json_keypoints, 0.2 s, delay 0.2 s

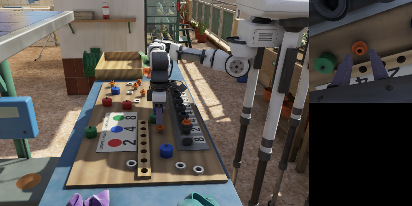R 587 250 76, 0 1 -100, 0 100 1, 33. Base. Camera 576 1125 548, 3 -91 -42, -100 -3 0
{"arm": {"points": [587.1, 249.3, 195.8, 587.2, 223.5, 75.7, 587.0, 276.6, 76.0]}, "base": [0.0, 0.0, 0.000]}

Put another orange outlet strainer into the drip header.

{"arm": {"points": [583.1, 248.7, 171.7, 583.2, 222.8, 51.6, 583.0, 275.9, 51.9]}}
